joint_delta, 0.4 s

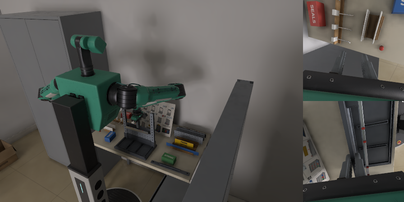R joints 77 24 -119 112 63 -64 7, 413 -65 179, 1 1 -100, -100 0 -1, 8. L joints 10 64 -44 121 34 -65 -38, 447 350 185, 35 -1 -94, -94 2 -35, 36. Torso joints 871. Base. Camera -706 -856 1149, 76 44 -48, 49 -87 -4

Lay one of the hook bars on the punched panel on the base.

R486497496484489508497492 L500499500499500500499500 B500500500
